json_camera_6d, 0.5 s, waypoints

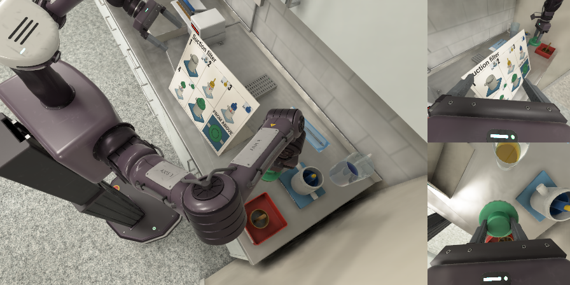R 195 83 797, -4 42 91, 97 24 -7, 49. L -151 -381 821, 78 49 40, -36 86 -37, 110. Base. Camera 900, 4 -42 -91
{"right": {"position": [0.195, 0.083, 0.797], "rotation": [0.246, -0.874, 0.418, 0.968, 0.241, -0.067], "gripper": 0.049}, "left": {"position": [-0.151, -0.381, 0.821], "rotation": [0.522, -0.143, -0.841, -0.355, 0.860, -0.367], "gripper": 0.110}, "base": [0.000, 0.000, 0.000]}

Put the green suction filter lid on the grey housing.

{"right": {"position": [0.309, 0.088, 0.765], "rotation": [-0.054, -0.904, 0.424, 0.998, -0.032, 0.058], "gripper": 0.039}, "left": {"position": [-0.151, -0.382, 0.821], "rotation": [0.521, -0.143, -0.841, -0.356, 0.860, -0.366], "gripper": 0.110}, "base": [0.000, 0.000, 0.000]}
